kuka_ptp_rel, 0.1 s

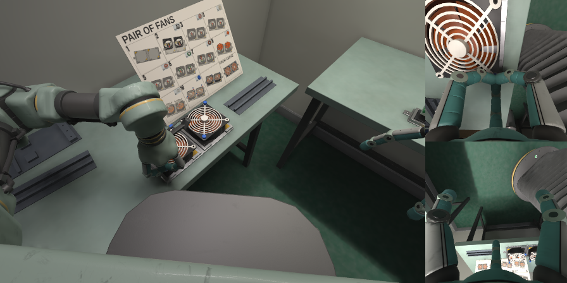R joints 109 80 -89 137 -118 125 91, 296 -357 195, 0 0 -100, -24 97 0, 142, tips 0 -82 147, 71 41 147, -71 41 147. L joints 74 41 -83 136 -142 119 -45, 340 153 53, 2 0 -100, -16 -99 0, 0, tips 0 5 130, 5 -5 130, -6 -4 130. Torso joints 318. Base. Camera 92 4 543, 58 5 -82, 8 -100 0

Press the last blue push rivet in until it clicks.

L: PTP_REL {A1 1.50, A2 -0.05, A3 0.99, A4 0.55, A5 1.62, A6 1.12, A7 -0.04}
L: GRIP(6.4)
L: SET_thumb({thumb_x 0.0, thumb_y 4.0, thumb_z 3.1})
L: SET_index({index_x 3.5, index_y -1.9, index_z 4.0})
L: SET_middle({middle_x -4.0, middle_y -2.1, middle_z 3.9})
